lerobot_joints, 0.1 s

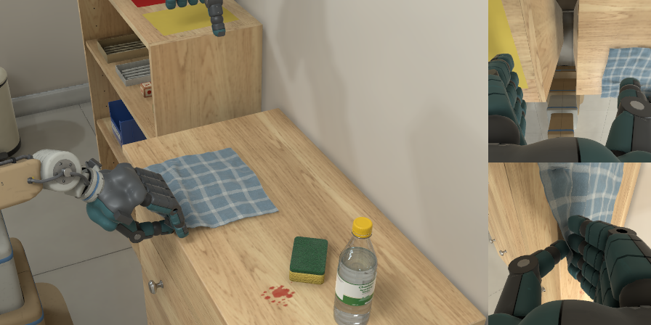R joints -29 56 122 28 -37 30, 416 -457 40, 74 1 -68, 68 -1 74, 0, tips 0 -13 182, 43 8 185, 14 8 185, -14 8 185, -43 8 185. L joints 92 -6 24 17 -107 120, 657 -69 288, 0 0 -100, 0 -100 0, 156, tips 0 97 180, 43 -93 183, 14 -93 183, -14 -93 183, -43 -93 183. Torso joints 585. Camera 91 -1513 940, 35 74 -57, 91 -42 0
{"right_j1.pos": -29.1, "right_j2.pos": 56.3, "right_j3.pos": 122.0, "right_j4.pos": 27.9, "right_j5.pos": -36.6, "right_j6.pos": 30.4, "right_grip.pos": 0, "right_thumb_x.pos": 0.0, "right_thumb_y.pos": -13.4, "right_thumb_z.pos": 181.8, "right_index_x.pos": 42.7, "right_index_y.pos": 7.8, "right_index_z.pos": 184.5, "right_middle_x.pos": 14.2, "right_middle_y.pos": 7.9, "right_middle_z.pos": 184.5, "right_ring_x.pos": -14.2, "right_ring_y.pos": 7.8, "right_ring_z.pos": 184.5, "right_little_x.pos": -42.7, "right_little_y.pos": 7.8, "right_little_z.pos": 184.5, "left_j1.pos": 92.3, "left_j2.pos": -6.2, "left_j3.pos": 23.6, "left_j4.pos": 17.3, "left_j5.pos": -106.9, "left_j6.pos": 120.1, "left_grip.pos": 100, "left_thumb_x.pos": 0.0, "left_thumb_y.pos": 96.6, "left_thumb_z.pos": 180.2, "left_index_x.pos": 42.7, "left_index_y.pos": -93.4, "left_index_z.pos": 183.4, "left_middle_x.pos": 14.2, "left_middle_y.pos": -93.4, "left_middle_z.pos": 183.4, "left_ring_x.pos": -14.2, "left_ring_y.pos": -93.4, "left_ring_z.pos": 183.4, "left_little_x.pos": -42.7, "left_little_y.pos": -93.4, "left_little_z.pos": 183.4, "t1.pos": 585.2}

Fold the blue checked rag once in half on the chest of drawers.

{"right_j1.pos": -28.7, "right_j2.pos": 56.6, "right_j3.pos": 122.3, "right_j4.pos": 28.5, "right_j5.pos": -37.9, "right_j6.pos": 30.2, "right_grip.pos": 0, "right_thumb_x.pos": 0.0, "right_thumb_y.pos": 13.6, "right_thumb_z.pos": 168.8, "right_index_x.pos": 42.7, "right_index_y.pos": -2.2, "right_index_z.pos": 179.5, "right_middle_x.pos": 14.2, "right_middle_y.pos": -2.1, "right_middle_z.pos": 179.5, "right_ring_x.pos": -14.2, "right_ring_y.pos": -2.2, "right_ring_z.pos": 179.5, "right_little_x.pos": -42.7, "right_little_y.pos": -2.2, "right_little_z.pos": 179.5, "left_j1.pos": 92.3, "left_j2.pos": -6.2, "left_j3.pos": 23.5, "left_j4.pos": 17.3, "left_j5.pos": -106.9, "left_j6.pos": 120.1, "left_grip.pos": 100, "left_thumb_x.pos": 0.0, "left_thumb_y.pos": 96.6, "left_thumb_z.pos": 180.2, "left_index_x.pos": 42.7, "left_index_y.pos": -93.4, "left_index_z.pos": 183.4, "left_middle_x.pos": 14.2, "left_middle_y.pos": -93.4, "left_middle_z.pos": 183.4, "left_ring_x.pos": -14.2, "left_ring_y.pos": -93.4, "left_ring_z.pos": 183.4, "left_little_x.pos": -42.7, "left_little_y.pos": -93.4, "left_little_z.pos": 183.4, "t1.pos": 585.2}
